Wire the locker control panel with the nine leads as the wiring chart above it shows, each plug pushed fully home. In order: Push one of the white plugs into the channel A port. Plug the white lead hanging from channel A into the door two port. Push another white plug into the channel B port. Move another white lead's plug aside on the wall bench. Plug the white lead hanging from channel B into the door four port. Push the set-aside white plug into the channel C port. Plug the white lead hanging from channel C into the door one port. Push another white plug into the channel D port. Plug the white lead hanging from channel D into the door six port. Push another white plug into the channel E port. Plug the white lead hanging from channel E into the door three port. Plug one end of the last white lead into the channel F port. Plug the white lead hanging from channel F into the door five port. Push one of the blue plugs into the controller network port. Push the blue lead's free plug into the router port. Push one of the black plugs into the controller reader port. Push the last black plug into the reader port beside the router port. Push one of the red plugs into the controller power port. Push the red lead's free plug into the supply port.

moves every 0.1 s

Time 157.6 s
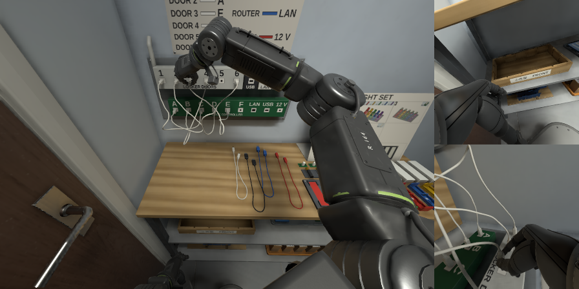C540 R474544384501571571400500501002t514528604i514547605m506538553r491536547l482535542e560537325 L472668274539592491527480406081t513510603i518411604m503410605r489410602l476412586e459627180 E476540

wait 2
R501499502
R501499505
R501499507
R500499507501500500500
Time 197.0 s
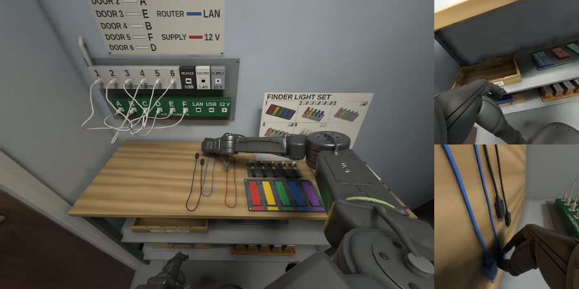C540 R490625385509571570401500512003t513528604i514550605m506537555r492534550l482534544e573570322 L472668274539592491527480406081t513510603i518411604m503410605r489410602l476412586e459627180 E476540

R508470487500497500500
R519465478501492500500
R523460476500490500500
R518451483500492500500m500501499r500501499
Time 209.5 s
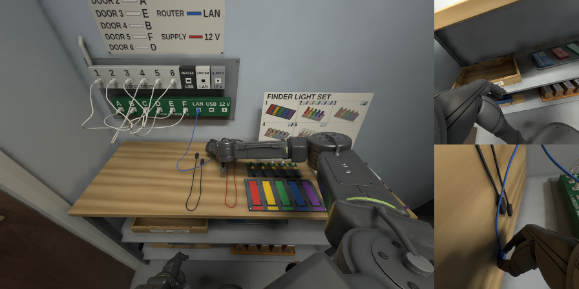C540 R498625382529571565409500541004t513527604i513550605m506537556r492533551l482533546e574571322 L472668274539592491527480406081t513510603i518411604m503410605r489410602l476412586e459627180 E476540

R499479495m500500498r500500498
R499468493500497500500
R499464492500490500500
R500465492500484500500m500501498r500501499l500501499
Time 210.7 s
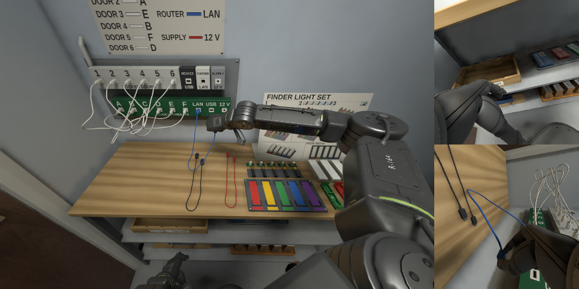C540 R497588377501571571400500502004t513527604i513550605m506538552r492535547l482535543e586552316 L472668274539592491527480406081t513510603i518411604m503410605r489410602l476412586e459627180 E476540

R499431496r500501499e496473499
R499430496e495473499
R499430496e492474500
R499430496e491475500
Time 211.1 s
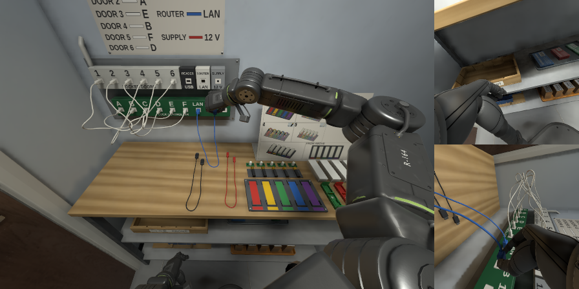C540 R497566377501571571400500502004t513527604i513550605m506538552r492536547l482535542e585544316 L472668274539592491527480406081t513510603i518411604m503410605r489410602l476412586e459627180 E476540

R499431497e489474500
R496433497
R489437497
R479454500
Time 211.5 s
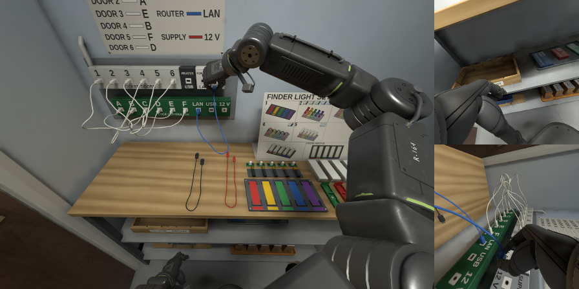C540 R495544376501571570400500502004t513527604i513550605m506538552r492536547l482535542e581535316 L472668274539592491527480406081t513510603i518411604m503410605r489410602l476412586e459627180 E476540

R468481507
R467504514
R475515518
R487515516
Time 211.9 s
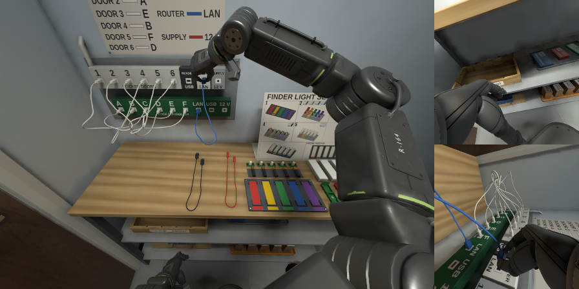C540 R486541380501571570400500502004t513527604i513550605m506538552r492536547l482535542e572533320 L472668274539592491527480406081t513510603i518411604m503410605r489410602l476412586e459627180 E476540

R495511510
R499506504501500500500
R500502501
hold
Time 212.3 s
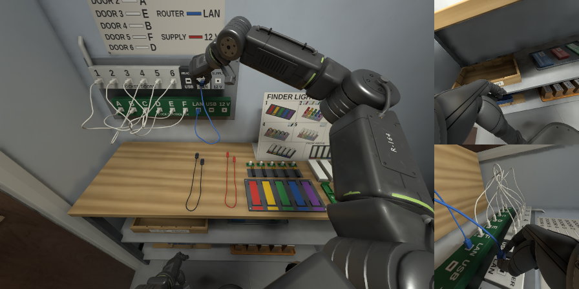C540 R485544383501571571400500502004t513527604i513550605m506538552r492536547l482535542e570534321 L472668274539592491527480406081t513510603i518411604m503410605r489410602l476412586e459627180 E476540

hold
hold
hold
hold
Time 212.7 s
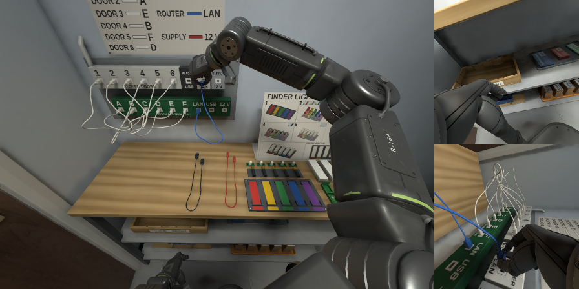C540 R485544383501571571400500502004t513527604i513550605m506538552r492536547l482535542e570534321 L472668274539592491527480406081t513510603i518411604m503410605r489410602l476412586e459627180 E476540

hold
hold
hold
hold
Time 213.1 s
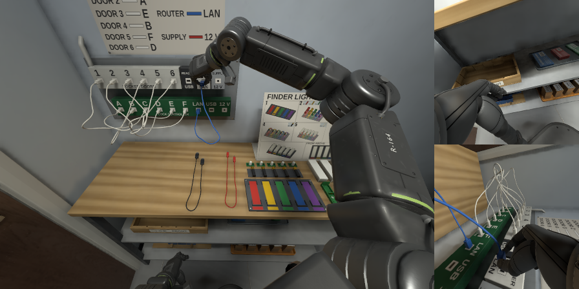C540 R485544383501571571400500502004t513527604i513550605m506538552r492536547l482535542e570534321 L472668274539592491527480406081t513510603i518411604m503410605r489410602l476412586e459627180 E476540

hold
R500500502
R500500505
R500500507
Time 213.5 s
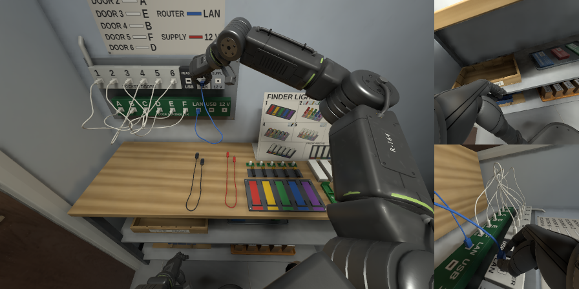C540 R485544384501571571400500502004t513527604i513550605m506538552r492536547l482535542e570534321 L472668274539592491527480406081t513510603i518411604m503410605r489410602l476412586e459627180 E476540

R500500506
R500499505
R500499503502500500500
R500500502508500500500
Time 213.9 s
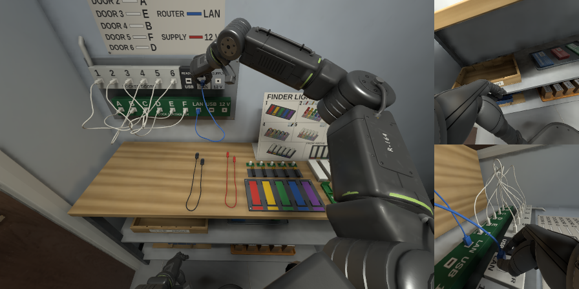C540 R485544386501571571400500502004t513527604i513550605m506538552r492536547l482535542e569534322 L472668274539592491527480406081t513510603i518411604m503410605r489410602l476412586e459627181 E476540

R500502501516501500500e510502497
R500502500522500499500
R500502500525500499500
R500503500526500499500
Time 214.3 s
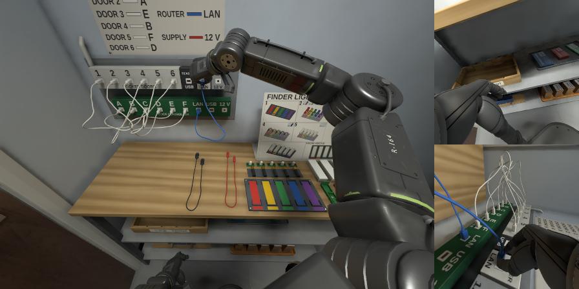C540 R485544387502555583400501502004t513528604i513550605m506538552r492536547l482535542e573536321 L472668274539592491527480406081t513510603i518411604m503410605r489410602l476412586e459627181 E476540

R500503499526500500500
R500503499526500500500
R500503499525500500500
R500502499518499500500
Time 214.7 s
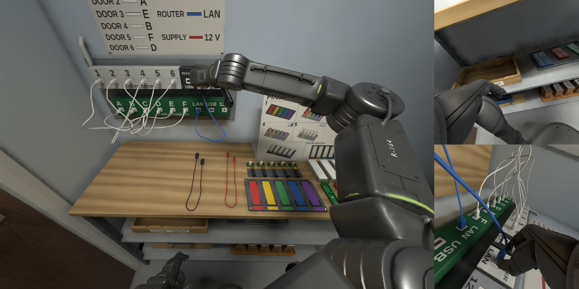C540 R485544387502530595400500502004t513528604i513550605m506538552r492536547l482535542e576540320 L472668274539592491527480406081t513510603i518411604m503410605r489410602l476412586e459627181 E476540

hold
hold
R500499500502500500500
hold
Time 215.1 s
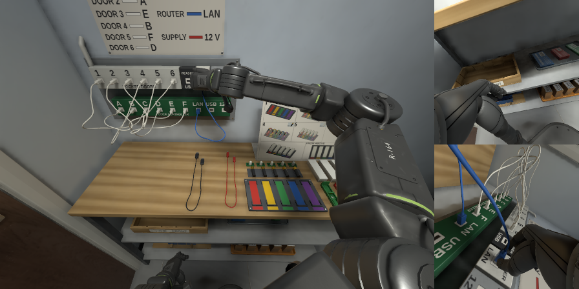C540 R485545387502521598400500502004t513528604i513550605m506538552r492536547l482535542e577543320 L472668274539592491527480406081t513510603i518411604m503410605r489410602l476412586e459627181 E476540

hold
hold
Rt501518494i503483494m500500501r499500501l500500501
R501499501t502528487i505474487
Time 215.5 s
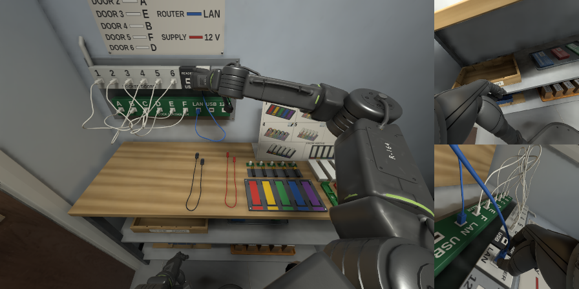C540 R485545387502521598400500502003t514528604i513550605m506538553r491536547l482535543e577543320 L472668274539592491527480406081t513510603i518411604m503410605r489410602l476412586e459627181 E476540

R501500503t503531484i506470484
R502501506i506470483
R502502509r500501499
R502502510l500500499
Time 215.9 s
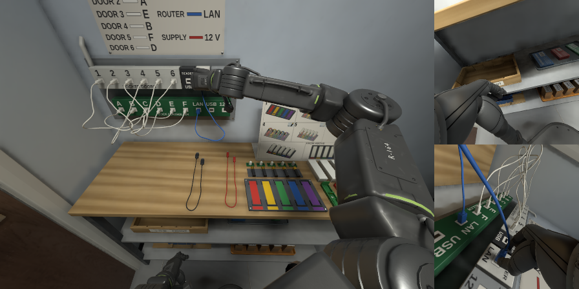C540 R486545388502521598400500502002t514530604i513550605m506538553r491536547l481535543e577543321 L472668274539592492527480406081t513510603i518411604m503410605r489410602l476412586e459627181 E476540

R503503512
R503504514
R503505515
R503505516
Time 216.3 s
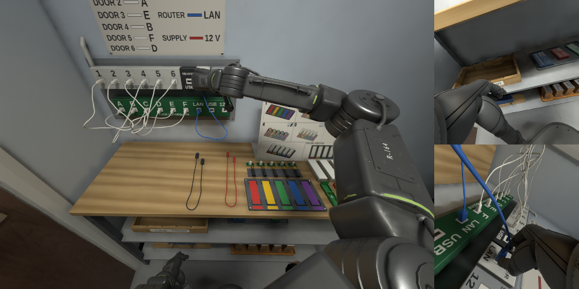C540 R486545391501520598400500501002t513530603i513550605m506538553r491536547l481535542e577544322 L472668275539592492527480406081t513510603i518411604m503410605r489410602l476412586e459627182 E476540

R502504513
R502503514
hold
hold
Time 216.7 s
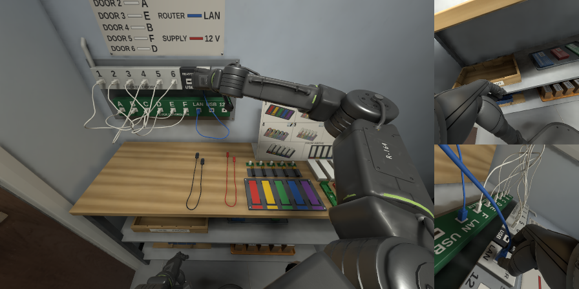C540 R486545391501520598400500501002t513530603i513550605m506538553r491536547l481535542e577544322 L472668275539592492527480406081t513510603i518411604m503410605r489410602l476412586e459628182 E476540

R502504513
hold
hold
hold
hold
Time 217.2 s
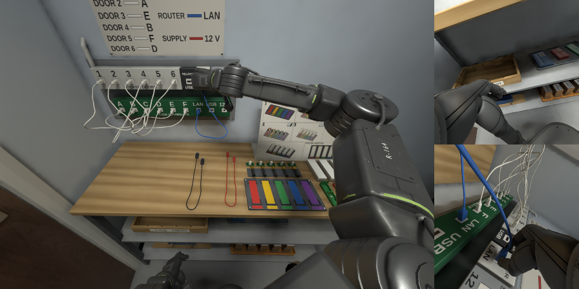C540 R486545391501520598400500501002t513530603i513550605m506538553r491536547l481535542e576544323 L472668275539592492527480406081t513510603i518411604m503410605r489410602l476412586e459628183 E476540

R501503510t502516494i503483493
R500502507t500501500i500499500
R500501503t500499500i500501500
R499500500t499499500i499501500
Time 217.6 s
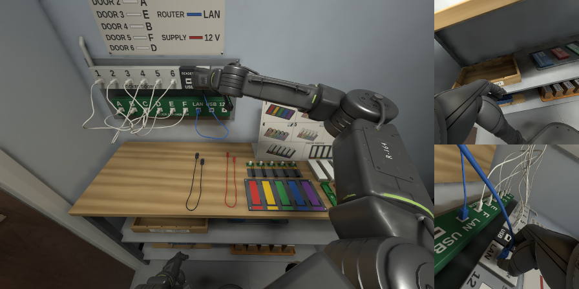C540 R486545391502521598400500502005t513528604i513553605m506538553r491536547l481535542e576543321 L472668274539592491527480406081t513510603i518411604m503410605r489410602l476412586e459627181 E476540

R499498495t500498500i500501500
R499495491t500498500i500502500
R500487483t501493500i500507500m500499503r500499503l501499503 L500499498
R503480476499500500500t500493501m500500505
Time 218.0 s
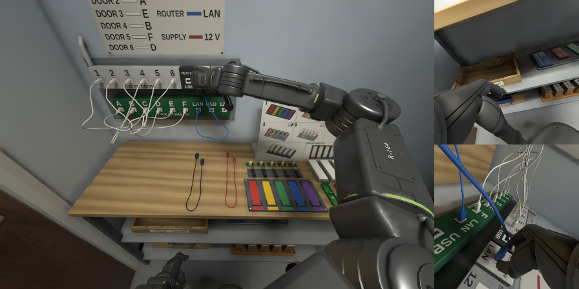C540 R486543388502521598400500502011t513523604i513557605m506537555r491536548l482534544e577543320 L472668274539592491527480406081t513510603i518411604m503410605r489410602l476412586e459627180 E476540

R513478471493500500500i500504500r500498506l501498505e514484489
R524481469487500500500m499500505r500500503l500499503e522484484
R534490468481500500500m499499504r500501503e528487480
R537501469478500500500r500500502l500500501
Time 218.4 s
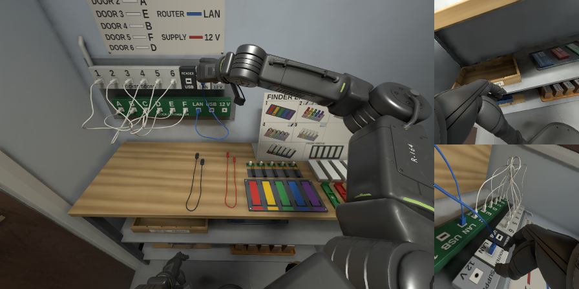C540 R493539378502534594400500502017t513519605i513559605m505537561r491535553l482533547e583538316 L472668274539592491527480406081t513510603i518411604m503410605r489410602l476412586e459627180 E476540

R532521474479500500500i499500500m500499502r500500502l501500501
R523540481482500500500l501500501
R514555488486499500500m500500501r500500501l500500501
R507563493489499500500r500499501l500500502
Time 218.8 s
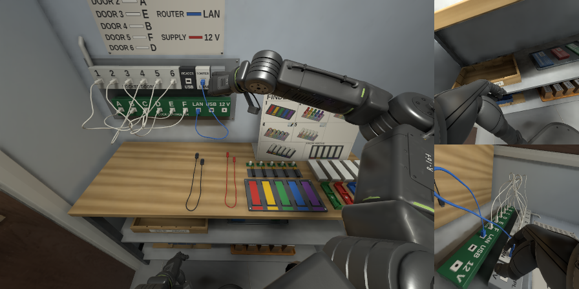C540 R501552372501551586400500501016t513519605i512560605m505536562r491535554l482533549e591542311 L472668274539592491527480406081t513510603i518411604m503410605r489410602l476412586e459627181 E476540

R504566496491499500500
R502567496492499500500e507519498
R502566497492499500500r500499501e504516499
R501567496493499500500
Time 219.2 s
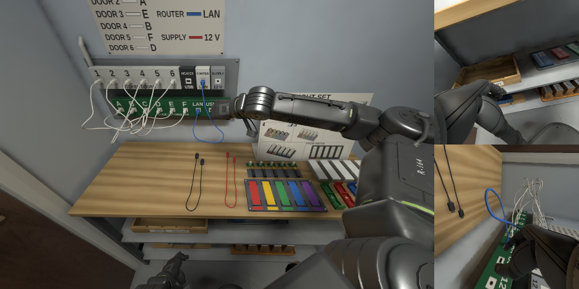C540 R502574372500559581400500500016t513519605i512560605m505536562r491534555l482533550e593548310 L472668274539592491527480406081t513510603i518411604m503410605r489410602l476412586e459627180 E476540

R502567496493499500500
R502567497493499500500
R502567497493499500500
R501567497493499500500
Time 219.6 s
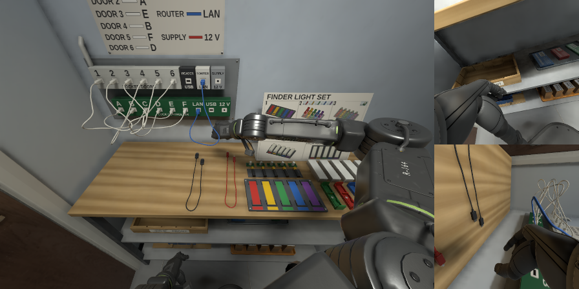C540 R502596371500565576400500499016t513519605i512560605m505536562r491533556l482533550e593555311 L472668274539592491527480406081t513510603i518411604m503410605r489410602l476412586e459627180 E476540

R496565497493499500500
R488561498493499500500
R470548499
R454534501497500499500e459515526
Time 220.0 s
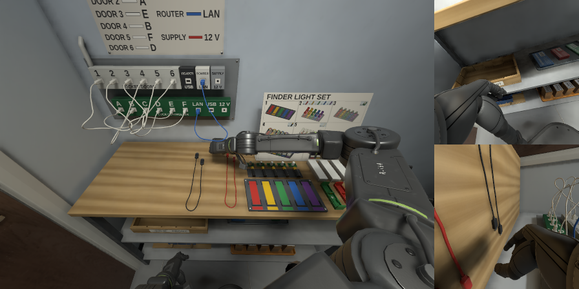C540 R497615371499570571400500499016t513519605i512560605m505536562r491533556l482533550e589562314 L472668274538592491527480406081t513510603i518411604m503410605r489410602l476412586e459627180 E476540

R442519502
R438509503
R447503502500500500500
R459501502
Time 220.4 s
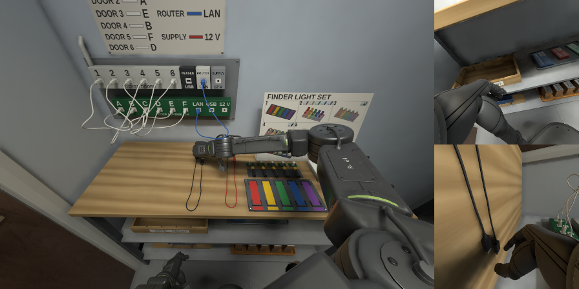C540 R480619372500571571400501499016t513519605i512560605m505536562r491533556l482533550e573565323 L472668274539592491527480406081t513510603i518411604m503410605r489410602l476412586e459627180 E476540

R475499501
R486499500
hold
R496499499
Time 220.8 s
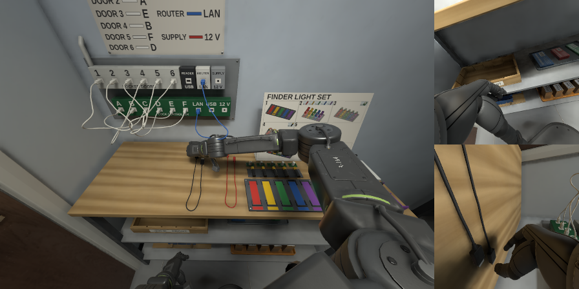C540 R475619373500571571400501499016t513519605i512560605m505536562r491533556l482533550e567566325 L472668274539592491527480406081t513510603i518411604m503410605r489410602l476412586e459627180 E476540

hold
hold
R500499499
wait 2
R499506500500502500500
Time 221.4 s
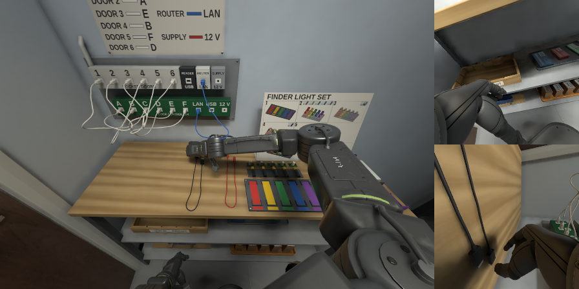C540 R474619373499571571400500499016t513519605i512560605m505536562r491533556l482533550e567567325 L472668274539592491527480406081t513510603i518411604m503410605r489410602l476412586e459627180 E476540

R498513501500504500500
R498517502500504500500
R499515501
R500510500
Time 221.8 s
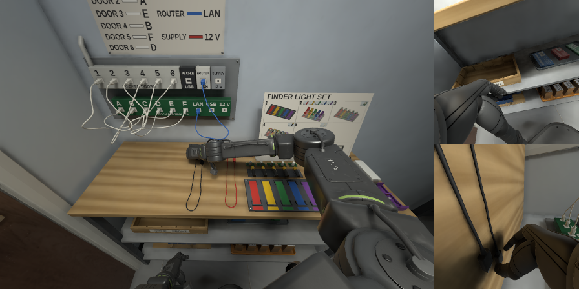C540 R474625373502571571400501503016t513519605i512560605m505536562r491533556l482533550e565570325 L472668274539592491527480406081t513510603i518411604m503410605r489410602l476412586e459627180 E476540

hold
hold
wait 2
Rt500506500i500494500
hold
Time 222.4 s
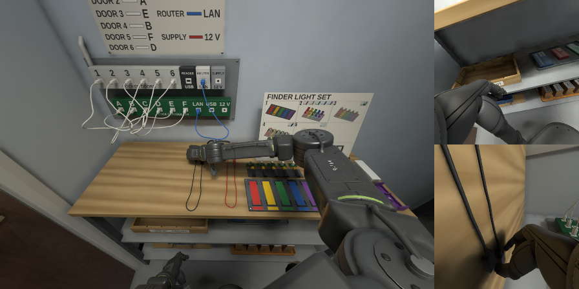C540 R474625373502571571400500503015t513520605i512559606m505536562r491533556l482533550e565571325 L472668274539592491527480406081t513510603i518411604m503410605r489410602l476412586e459627180 E476540

Rt500506500i500494500
Rt500505500i501494500
Rt500505500i501494500
Rt500502500i501497500
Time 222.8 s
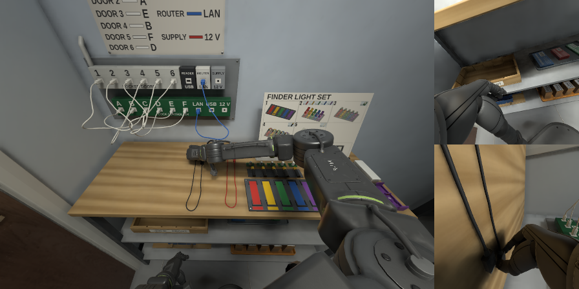C540 R474625373502571571400500503006t513526605i513553606m505536562r491533556l482533550e565571325 L472668274539592491527480406081t513510603i518411604m503410605r489410602l476412586e459627180 E476540

Rt500505498i500494498r500500499l500500499
Rt501510496i501490496m500500498r500500497l501500498
Rt501512496i501489496m500500497
Rt501512496i502489496l501500498
